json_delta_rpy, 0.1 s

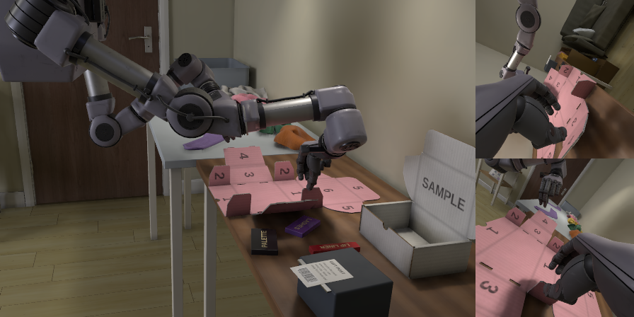R 612 -159 78, -4 24 -97, -13 96 24, 25, tips 15 27 125, 22 68 125, 5 67 125, -11 40 66, -27 37 60. L 439 102 113, 44 -20 -87, -4 97 -24, 30, tips 15 -24 124, 22 -69 126, 5 -69 126, -11 -40 66, -27 -38 59. Base. Camera 323 -1243 508, 10 94 -32, 99 -10 3

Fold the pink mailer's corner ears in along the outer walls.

{"right": {"position": {"x": -0.1, "y": -0.2, "z": -4.9}, "grip": 0.17, "thumb": {"thumb_x": 0.0, "thumb_y": 1.4, "thumb_z": 0.0}, "index": {"index_x": -0.1, "index_y": -2.0, "index_z": 0.0}, "middle": {"middle_x": 0.0, "middle_y": -2.4, "middle_z": 0.0}}}
